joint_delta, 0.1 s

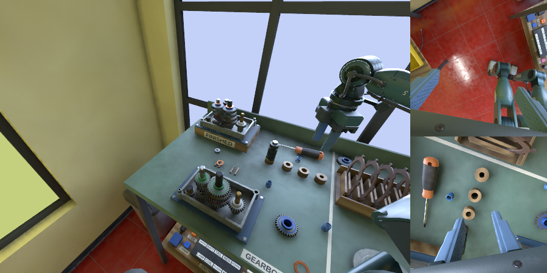R joints 79 89 -71 101 -88 97 -59, 371 -498 163, 1 1 -100, -94 34 -1, 39. L joints 138 82 -111 120 110 -110 40, 320 368 270, -1 0 -100, 0 -100 0, 110. Torso joints 375. Base. Head -20 38. Camera 110 -30 496, 74 -27 -61, -34 -94 0

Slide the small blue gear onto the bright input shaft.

R490505507402490499356500 B500500500
